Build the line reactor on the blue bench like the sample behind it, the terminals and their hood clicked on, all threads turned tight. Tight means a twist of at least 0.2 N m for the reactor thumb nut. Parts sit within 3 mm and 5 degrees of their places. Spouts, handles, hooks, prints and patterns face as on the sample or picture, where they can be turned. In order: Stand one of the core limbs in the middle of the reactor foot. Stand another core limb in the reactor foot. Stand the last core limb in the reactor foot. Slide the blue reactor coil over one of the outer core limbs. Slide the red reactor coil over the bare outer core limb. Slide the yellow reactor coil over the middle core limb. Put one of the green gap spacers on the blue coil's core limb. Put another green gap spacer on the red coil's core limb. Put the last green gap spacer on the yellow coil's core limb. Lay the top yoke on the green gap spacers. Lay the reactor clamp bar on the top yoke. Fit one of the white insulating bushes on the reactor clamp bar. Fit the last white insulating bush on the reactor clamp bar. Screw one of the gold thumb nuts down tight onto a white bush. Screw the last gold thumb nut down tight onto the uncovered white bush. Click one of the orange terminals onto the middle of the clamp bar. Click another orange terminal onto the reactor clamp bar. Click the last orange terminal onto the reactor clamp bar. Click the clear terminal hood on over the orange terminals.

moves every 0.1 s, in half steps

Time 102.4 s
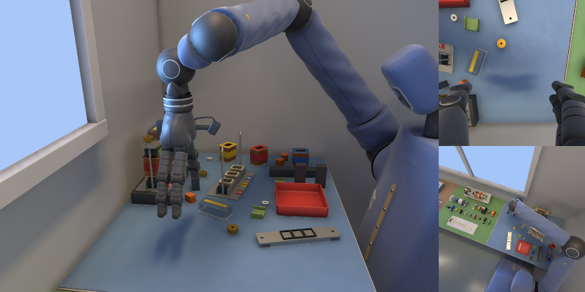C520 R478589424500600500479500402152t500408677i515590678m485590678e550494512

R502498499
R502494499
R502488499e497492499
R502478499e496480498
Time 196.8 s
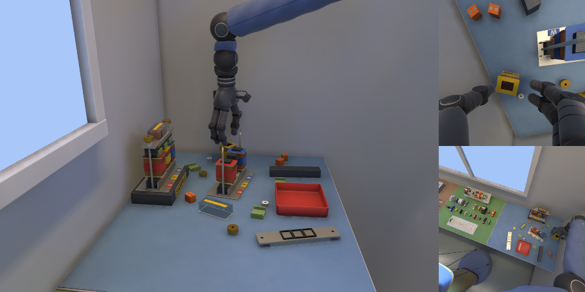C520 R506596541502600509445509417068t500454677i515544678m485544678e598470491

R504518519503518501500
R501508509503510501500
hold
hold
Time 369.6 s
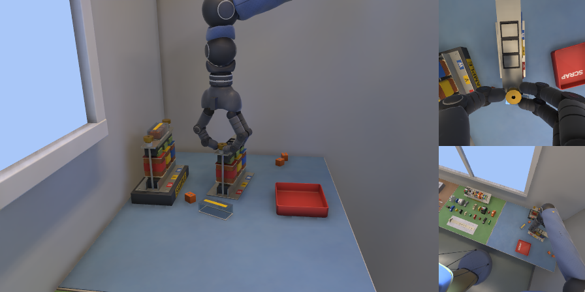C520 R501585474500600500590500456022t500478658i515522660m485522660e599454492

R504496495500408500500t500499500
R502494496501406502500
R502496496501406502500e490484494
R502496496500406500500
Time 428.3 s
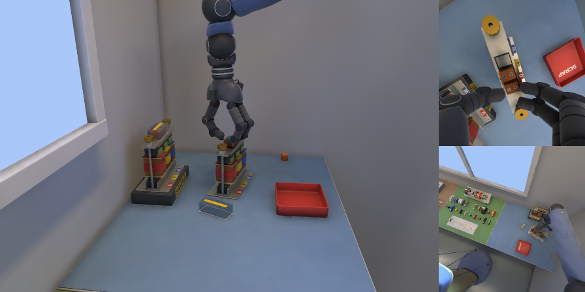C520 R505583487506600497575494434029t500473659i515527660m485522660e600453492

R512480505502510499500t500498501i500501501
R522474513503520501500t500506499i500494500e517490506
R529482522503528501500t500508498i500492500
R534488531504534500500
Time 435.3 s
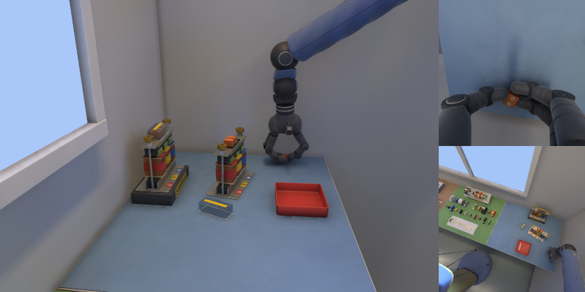C520 R556617534508599510401507510008t500482659i515507658m485517662e636469500

R496502481500534500500
R495502484500532500500
R497502488500526500500
R499502491500514500500
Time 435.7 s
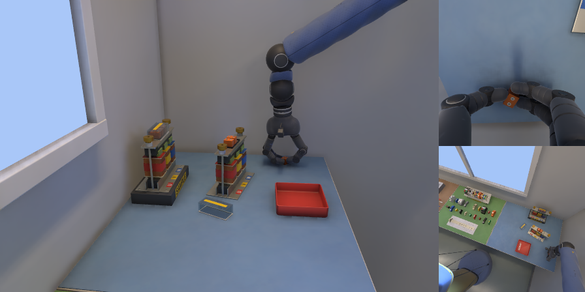C520 R555618531510599508406507534008t500482659i515507658m485517662e634470500

R501500495500506500500
Rt500507496m500489494
R502500496
hold
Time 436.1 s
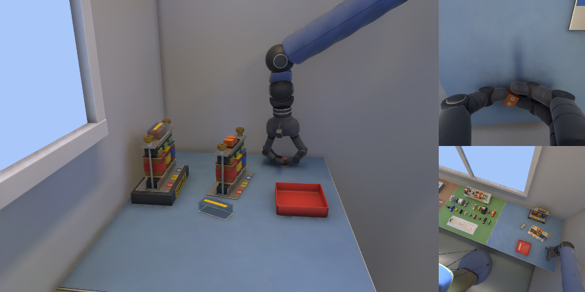C520 R555619531510599508407507537008t500482659i515507658m485517661e633471500

hold
R502496496t500504498m500494497
Rt500500501m500499500
R502494496t500498500i500502500m500501500
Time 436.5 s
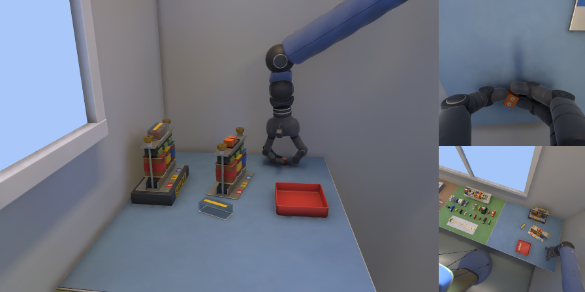C520 R555619530510599508407507537008t500482659i515507658m485517662e633471500

R502492496t500497500i500503500m500503500
R501490497t500496499i500505500m500504499
R502488499t500493499i500512501m500507499
R502482499t500492500i500516502m500508499
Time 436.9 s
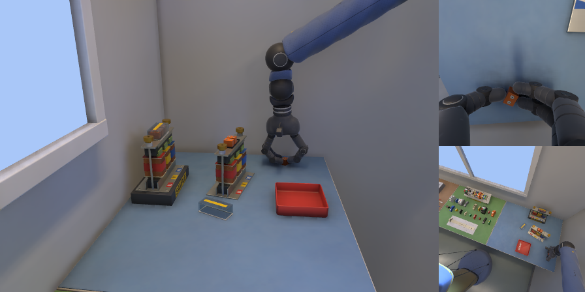C520 R555617530510599507407507536018t500477659i515513658m485522661e634470500

R502476499t500494500
R502478499498492501500i500508502
R503482501496482500500i500504501m500501500
R504484502496474500500
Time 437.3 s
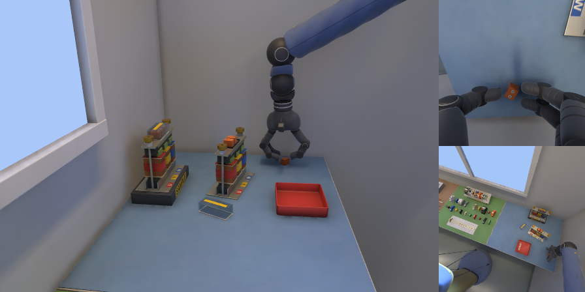C520 R555614531510599506405507530034t500471659i515526660m485528661e636469500

R502488503495470503500t500501500
R502490503495468503500e498494501
R503492505495466503500
R500490504495466503500
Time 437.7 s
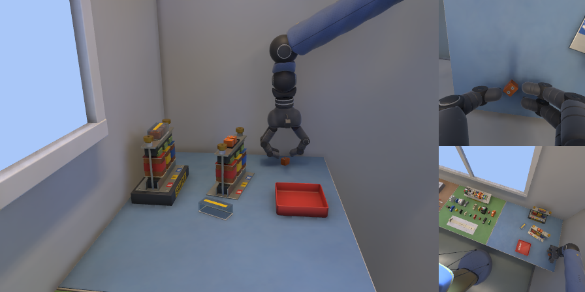C520 R555612532506600504400506505033t500472659i515527660m485528661e638467501

R505492504497466502500
R502494503495466503500
R502496503495468503500
R503498505498468504500
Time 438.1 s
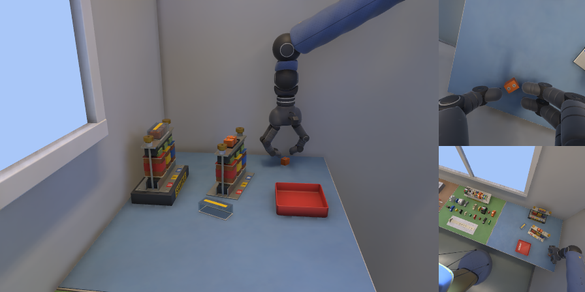C520 R555611533504600502402504482033t500472659i515527660m485528661e640467501

R503500505498468504500
R504502502498474504500
R503502501498482504500
R502500499499490503500
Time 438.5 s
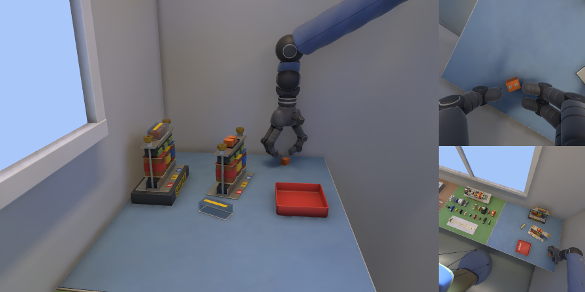C520 R556613535501600500408501460033t500472659i515527660m485528661e642467501

hold
hold
hold
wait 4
R502504496500494500500
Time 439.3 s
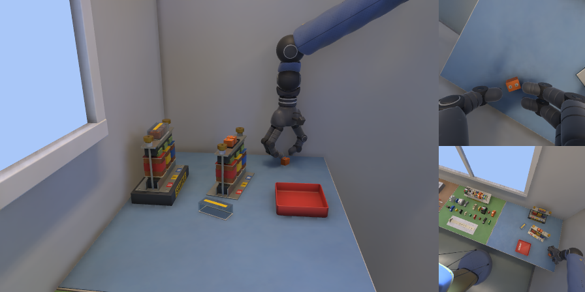C520 R556613535500600500409500459033t500472659i515527660m485527661e642467501

R501514495499488498500
R501516495
R500514496
R501510497
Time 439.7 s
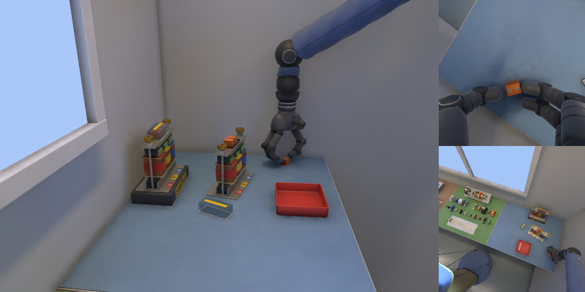C520 R556617534501600499411501454033t500472659i515527660m485527661e639468501

R502504496
hold
R502496499
hold
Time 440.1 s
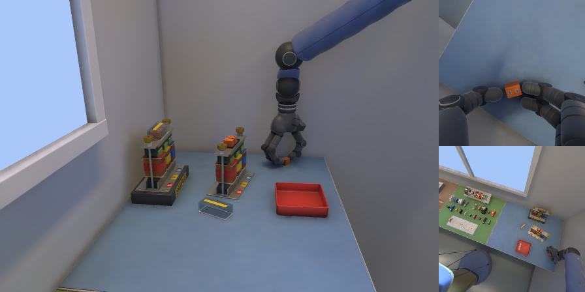C520 R556618534501600500411501454033t500472659i515527660m485527661e639468500

hold
Rt500504500i500496500m500495500
R502496496t500512500i500488500m500487500
Ri500488500
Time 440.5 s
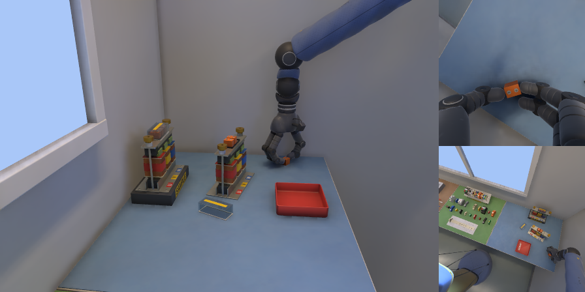C520 R556618534501600500411501454020t500478659i515521661m485520661e639469500

Rt500509500i500494500m500494500
Rt500497498i500498498m500499499
Rt500504495i500491495m500495497
Rt500512491i500485492m500489494
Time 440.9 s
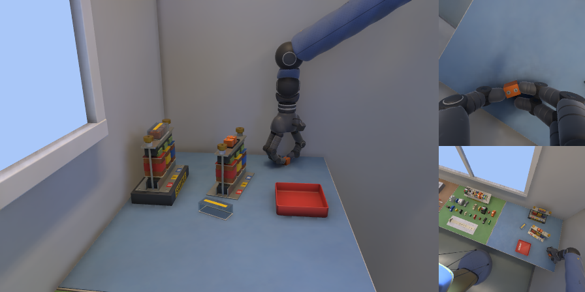C520 R556618534501600500411501454017t500478658i515520660m485514659e639469500

Rt500519488i500482490m500485491
Rt500518489i500482491m500489494
Rt500520489i500478490m500492497
Ri500476489
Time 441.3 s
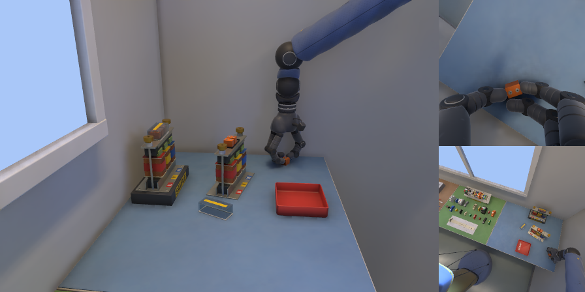C520 R556618534501600500411501454008t500481659i515523661m485500652e639468500

Ri500475488m500497500
Rt500518489i500475489m500498501
R500494496t500515491i500477490m500501502
R492474491501506502500t500512493i500480492m500504503e489492502
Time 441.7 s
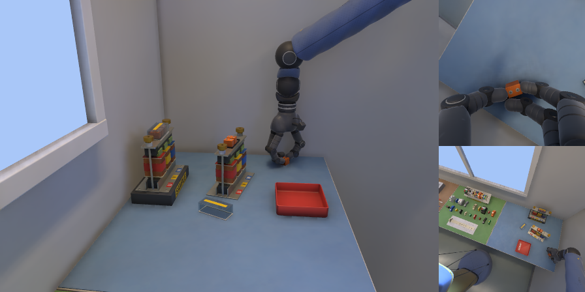C520 R556617534501600499411500454007t500482659i515523662m485499653e639468501

R484452484501514502500t500510494i500481492m500505503
R473436474500524500500t500507495i500483493m500506503
R463432466500532500500t500506496i500485494m500505503
R457430463500534500500t500506496i500486494m500504502
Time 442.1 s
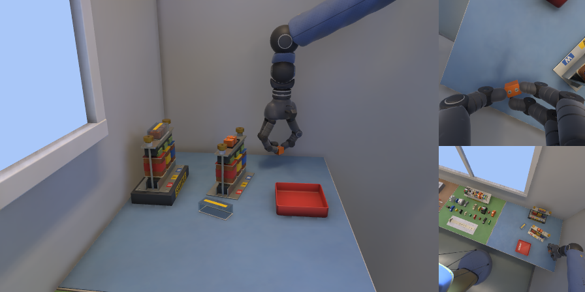C520 R549605529500600500405500470011t500480660i515521662m485505657e641465501

R458434464499534498500
R457434463499534498500t500508496i500486494m500501500
R457434463500536500500t500510495i500484493m500499499
R459436462500536500500t500511494m500498499
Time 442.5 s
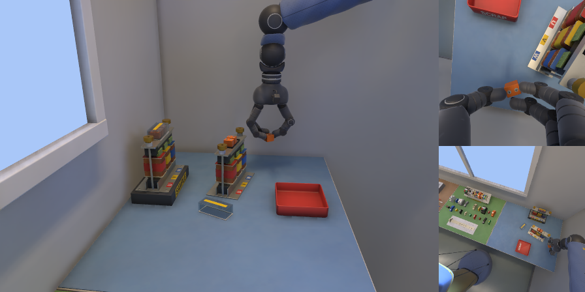C520 R538590521500600500400500500012t500480660i515521662m485506657e638462501

R458438464499534498500i500483492m500497499
R458446464499534498500
R457456463500534500500m500499500e460490496
R457464463500534500500e456492496
